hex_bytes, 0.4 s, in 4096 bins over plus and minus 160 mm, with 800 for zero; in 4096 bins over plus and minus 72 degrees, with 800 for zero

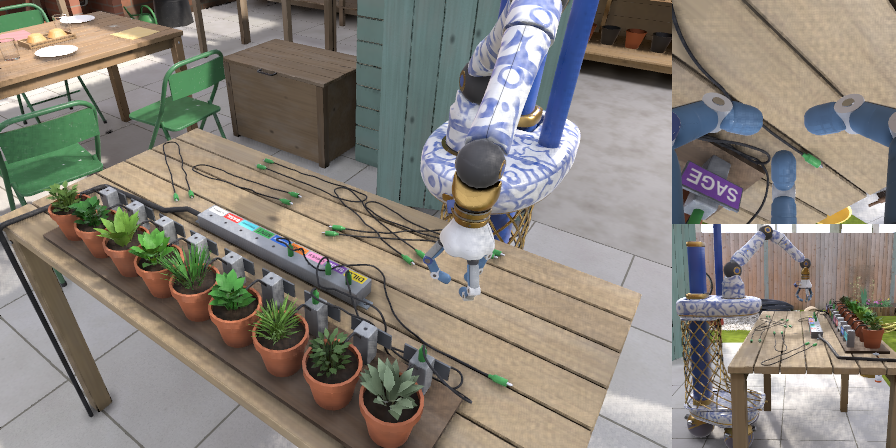R 218 629 677, 0 100 -1, 91 0 -41, 32, tips 0 -24 133, 21 12 133, -21 12 133. Base. Camera 736, -1 58 81, 100 1 0

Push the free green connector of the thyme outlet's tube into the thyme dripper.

7EA89A8568078047BEC6A800800800800800800800800800800800800
